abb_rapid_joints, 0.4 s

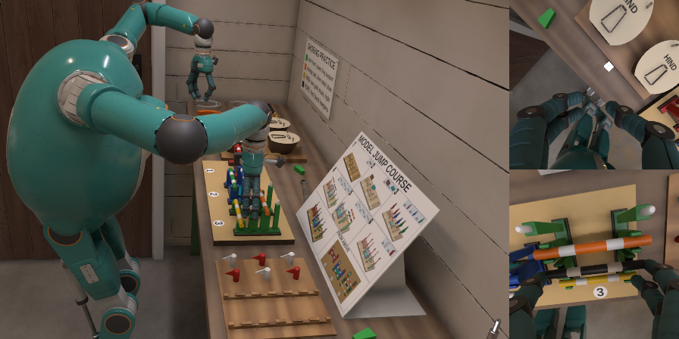R joints 77 75 -67 116 91 -84 153, 411 -257 89, 1 1 -100, -9 -100 -1, 116, tips 0 -70 146, 12 70 146, -12 57 149. L joints 88 103 -68 132 -72 86 4, 316 332 189, 1 0 -100, 70 -72 1, 28, tips 0 23 145, 12 -22 146, -12 -22 147. Torso joints 479. Base. Camera 203 -1318 685, 18 89 -42, 98 -16 9
T_ROB_R: MoveAbsJ [77.2,75.4,-66.7,116.2,91.0,-83.7,153.2], vmax, fine, tool0;
T_ROB_R: g_MoveTo 116.0;
T_ROB_R: Set_thumb [0.0,-69.8,146.0];
T_ROB_R: Set_index [11.5,69.8,145.5];
T_ROB_R: Set_middle [-11.5,56.9,148.8];
T_ROB_L: MoveAbsJ [88.3,103.2,-68.0,131.6,-72.2,85.8,3.7], vmax, fine, tool0;
T_ROB_L: g_MoveTo 27.9;
T_ROB_L: Set_thumb [0.0,23.3,145.2];
T_ROB_L: Set_index [11.5,-21.8,146.4];
T_ROB_L: Set_middle [-11.5,-21.6,146.6];
Set_torso [478.5];
Set_base [0.0,0.0,0.0];

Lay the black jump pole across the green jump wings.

T_ROB_R: MoveAbsJ [76.3,75.0,-67.2,116.0,89.9,-83.0,153.2], vmax, fine, tool0;
T_ROB_R: g_MoveTo 101.2;
T_ROB_R: Set_thumb [0.0,-59.7,148.4];
T_ROB_R: Set_index [11.5,54.3,148.8];
T_ROB_R: Set_middle [-11.5,56.6,148.3];
T_ROB_L: g_MoveTo 28.1;
T_ROB_L: Set_thumb [0.0,24.1,145.2];
T_ROB_L: Set_index [11.5,-21.9,146.4];
T_ROB_L: Set_middle [-11.5,-21.7,146.5];
Set_base [0.1,-0.1,0.0];
